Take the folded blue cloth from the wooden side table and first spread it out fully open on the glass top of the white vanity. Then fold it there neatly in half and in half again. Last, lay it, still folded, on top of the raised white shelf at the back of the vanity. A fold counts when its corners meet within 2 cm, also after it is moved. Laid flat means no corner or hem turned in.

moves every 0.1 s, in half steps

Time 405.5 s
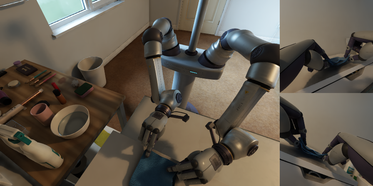C547 R500628294461559429464419453000t514539637i523554638m506532581r489528571 L519629280417556492541569560000t513458637i523442638m505468583r489472576

Lt504517500i502480500m500498509r500498510
L500498500t500511500i501489500m500499505r500498509
Lt500503500i500498500m500498508
Lt500501500r500499502
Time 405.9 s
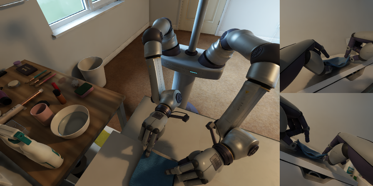C547 R500628294461559429464419453000t514540637i523553638m505533581r489528571 L519629280417556492541569560011t517472637i525425638m506465594r489470588

hold
L498498498
L498496496t500499500
L498496496t500499500
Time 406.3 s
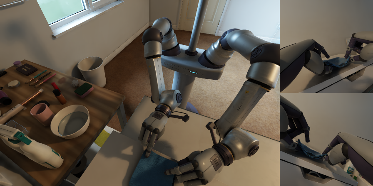C547 R500628294461559429464419453000t514540637i523553638m506533581r489528571 L519628280417556492541569560011t517472637i525426638m506464599r489469588

L498496496
L496496498
L496494498
L496494496
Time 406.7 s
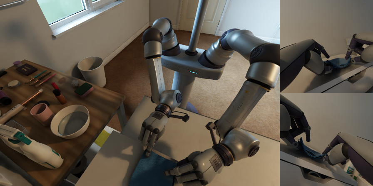C547 R500628294461559429464419453000t513540637i523553638m505533581r489528571 L519627279417556493541569560010t517472637i525426638m505464599r489469588

L498494494
L498496496
L506498496
L520498493
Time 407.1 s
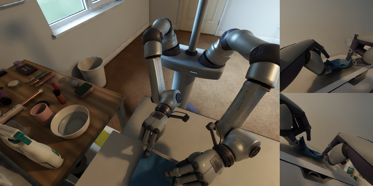C547 R500628294461559429464419453000t513540637i523553638m506533581r489528571 L519626278417556493541569560010t517472637i525426638m505464599r489469588

L536496494
L544496498
L546494506
L545492512
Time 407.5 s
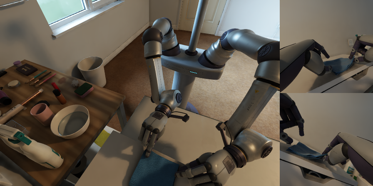C547 R500628294461559429464419453000t513540637i523553638m505533581r489528571 L528625278417556492541569560010t517471637i525426638m506464599r489469588

L535492512
hold
L502500502
hold
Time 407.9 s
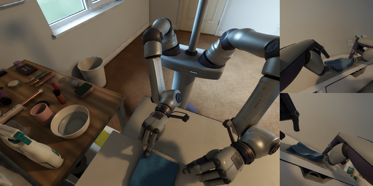C547 R500628294461559429464419453000t513540637i523553638m506533581r489528571 L532624279417556492541569560010t517471637i525426638m505464599r489469588

hold
hold
Rt506529488i498473485m500499499r500500501 L482492503506500496500
Rt505515494i499489494m500501504r500501507 L464488506512500493500
Rt503497499i501511500m500502512r500501512 L458492506512500493500
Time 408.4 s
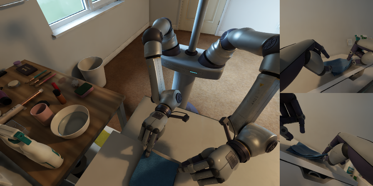C547 R500628294461559429464419453000t513540637i523554638m505533582r489528575 L527623280419559496543564564010t517471637i525426638m506464599r489469588

R500498498t503489500i502520501m500503515r500501513 L468502504510500495500
R498496498t503486500i502521500m500503513r500503510 L480514503
R498496498t500490500i501513500m500502508r500502506 L496522502
R498494496t500497500i500503500m500501504 L500528502
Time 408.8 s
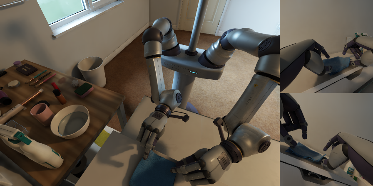C547 R500627294461559429464419453012t517527636i525576638m505536597r489530588 L524626281420560498544561566010t517471637i525426638m505464599r489469588

R498494498 L500526502
R498496498 L500518500
R496496498i500499500
R496496498t500501500 Lt499502500
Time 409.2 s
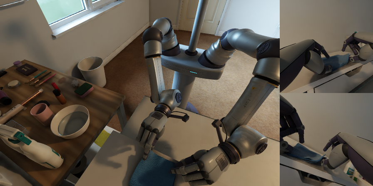C547 R499626293461559429464419453011t517528637i525574638m506536599r489530588 L524629281420560498544561566008t518470636i525426638m506464599r489469588

R496496500 Lt498503501
R488498509500502500500 Lt498504501
R477498521500504500500 Lt497504501
R477490529504506498500
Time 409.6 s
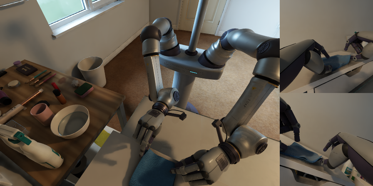C547 R496625296459559430463419453010t517528637i525574638m505536599r489530588 L524629281420560498544561566009t518470637i525426638m506464599r489469588

R480484533508506494500 Lt497505501
R486474531510504493500
R491472528512502493500 Lt497505500
R497480518510502495500 Lt496506500
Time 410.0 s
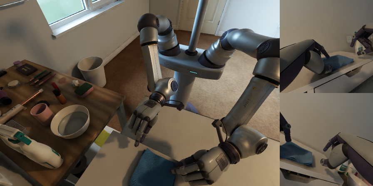C547 R493620303461566436458425449010t517528637i525574638m506536599r489530588 L524629281420560498544561566009t518470637i525426638m505464599r489469588

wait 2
Lt496506501
hold
Lt496507501
R504500492504498498500
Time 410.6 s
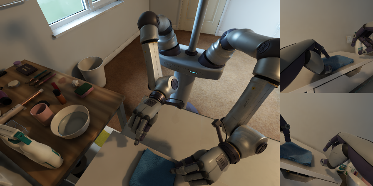C547 R493620303461567437458426448010t517528637i525574638m505536599r489530588 L524629281420560498544561566010t517471637i525426638m506464599r489469588

R509498476510498497500
R516494463514496493500
R520494457518494491500 Lt495507501
R520498463516496493500
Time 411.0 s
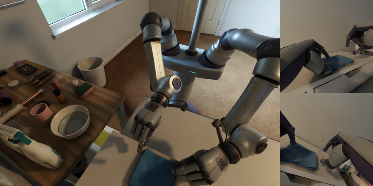C547 R496619296466575443456434439010t517528637i525574638m506536599r489530588 L524629281420560498544561566010t517471637i525426638m505464599r489469588

R515510475510496495500
R505520488506498498500 L500506500t495508501
R498524498
R498528502500500500500
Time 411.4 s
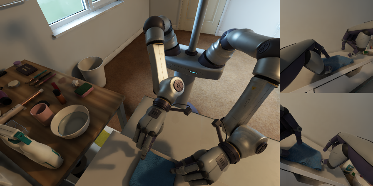C547 R498623293468579447456438435010t517528637i525574638m505536599r489530588 L524629281420560498544561566010t517471637i525426638m506464599r489469588

R498528502
R498522502
hold
hold
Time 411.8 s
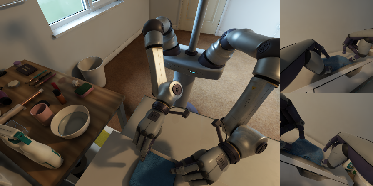C547 R498628294468579447455438435010t517528637i525574638m506536599r489530588 L524629281420560498544561566010t517471637i525426638m506464599r489469588

hold
R500492500 L502498500
R502476500 L502484500t495508500
R504462504 L506470500500502500500t496507500
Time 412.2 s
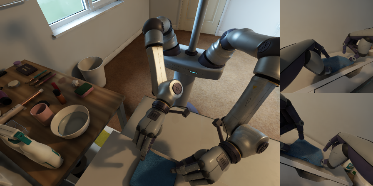C547 R498625294468579447456438435010t517528637i525574638m505536599r489530588 L524627281420560498544561566014t514476637i525426638m506464599r489469588

R503458510502498498500 L516464497500504500500t499504500
R509458520506494498500 L533466490498510500500t503496500
R516458535512488499500 L553472483498518502500t504493500
R520466541514486497500 L557482481498520502500
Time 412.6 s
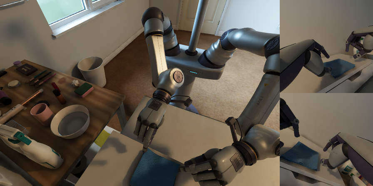C547 R500616299471581449458442430010t517528637i525574638m505536599r489530588 L531620279420560504549562562014t515475637i525426638m506464599r489469588

R516474537512488497500 L549488484498518500500
R511484525508492498500 L532492492500512500500
R503492510504496498500 L514498497
R500498502 L502502498500502500500
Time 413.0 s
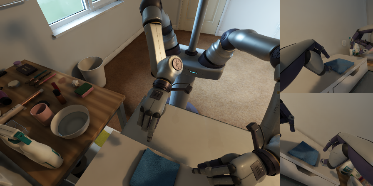C547 R503612304476585453462447424010t517528637i525574638m506536599r489530588 L538618278421560511554562557011t516472637i525426638m506464599r489469588

L500500500
hold
R503494512t500494500i501506500 L512492509500498500500t501505500i501495500
R508480534502500500500t500490500i501510500 L533480524502496500500t501510500i501490500
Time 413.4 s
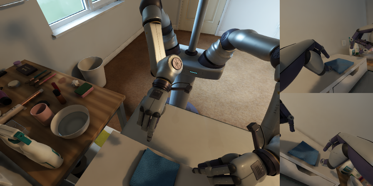C547 R503612305476585453462447424012t517527637i525576638m506536599r489530588 L539618278421560511554562557013t516473637i525424638m506464599r489469588

R511466557504500498500 L554464537504494498500i501492500
R515460569 L564458545504494496500
R516456577504500496500 L572456550504492496500
R518454579506500496500 L572456550504492496500
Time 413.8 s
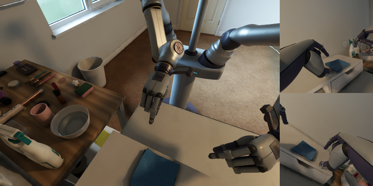C547 R506604319478586455461449423025t516519637i525584638m506536599r489530588 L552609287421561508552560561025t517482637i525417638m505464599r489469588

R516458573506500498500 L566458547504494496500
R515466559506500498500 L556464541504496496500
R510478539 L537476528504498498500
R505490518 L517490511
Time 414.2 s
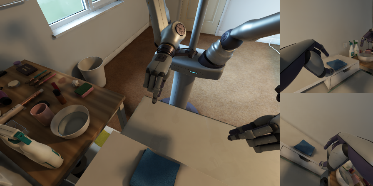C547 R509596332479588457461452421025t516519637i525584638m505536599r489530588 L564601296422562506550557565025t517482637i525416638m505464599r489469588

hold
hold
L500500500
hold
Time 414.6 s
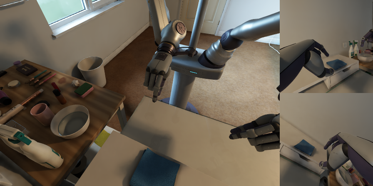C547 R509596333479588458461453421025t516519637i525584638m506536599r489530588 L565601296422562506550557565025t517482637i525416638m505464599r489469588

hold
hold
hold
hold
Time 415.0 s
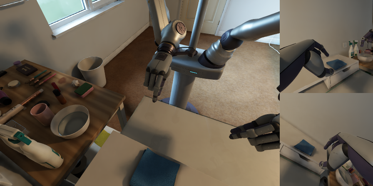C547 R509596333479588458461453421025t516519637i525584638m506536599r489530588 L565601296422562506550557565025t517482637i525416638m506464599r489469588

hold
hold
hold
hold
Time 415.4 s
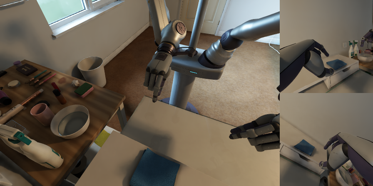C547 R509596333479588458461453421025t516519637i525584638m505536599r489530588 L565601296422562506550557565025t517482637i525416638m505464599r489469588

done
